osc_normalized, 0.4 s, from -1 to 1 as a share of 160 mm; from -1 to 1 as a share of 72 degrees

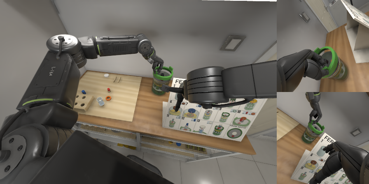R 402 -29 1106, 0 0 -100, 100 0 0, 81, tips 13 -10 103, 18 89 104, 3 90 105, -11 90 102, -24 88 86. L 599 121 1068, 0 0 -100, -73 68 0, 3, tips 14 -30 104, 21 -45 105, 6 -45 105, -8 -36 47, -19 -35 43. Base. Head 24 49. Camera 125 32 1422, 59 27 -76, 41 -91 0

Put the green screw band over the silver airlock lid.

[0.000, 0.000, 0.000, 0.000, 0.000, 0.000, -1.00, 0.000, 0.000, 0.000, 0.000, 0.000, 0.000, 0.000, 0.000, 0.000, 0.000, 0.000, 0.000, 0.000, 0.000, 0.000, -0.006, 0.004, -0.001, 0.000, 0.000, 0.000, 0.99, 0.000, 0.000, 0.000, 0.000, 0.000, 0.000, 0.000, 0.000, 0.000, 0.000, 0.000, 0.000, 0.000, 0.000, 0.000, 0.000, 0.000, 0.000, 0.000, 0.000]
